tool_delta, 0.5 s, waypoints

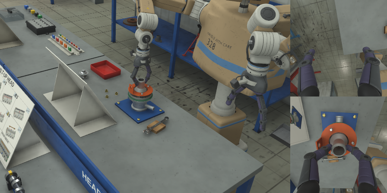R 30 802 1404, 0 100 0, 78 0 62, 34, tips 0 -25 147, 0 25 147. L 350 579 851, 0 100 0, -50 0 87, 126, tips 0 75 146, 0 -74 147. Base. Camera 961, 3 53 85, 100 -6 0

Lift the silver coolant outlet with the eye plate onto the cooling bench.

R500500484500500500482t500523490i500466484 L500500500500500500500 B500500500
